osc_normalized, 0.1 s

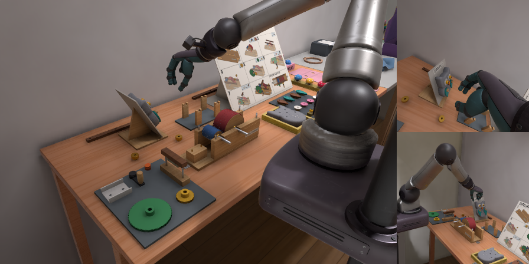R 557 -44 205, 24 16 -96, 97 -15 22, 25, tips 15 27 124, 24 67 125, 7 67 125, -10 41 66, -21 39 59. Base. Camera -58 584 556, 55 -66 -52, -76 -64 0

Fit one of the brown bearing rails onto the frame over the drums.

[0.130, 0.095, 0.037, -0.006, -0.057, -0.007, 0.46, 0.000, 0.000, 0.000, 0.000, 0.000, 0.000, 0.000, 0.000, 0.000, 0.000, 0.000, 0.000, 0.000, 0.000, 0.000, 0.000, 0.000, 0.000]
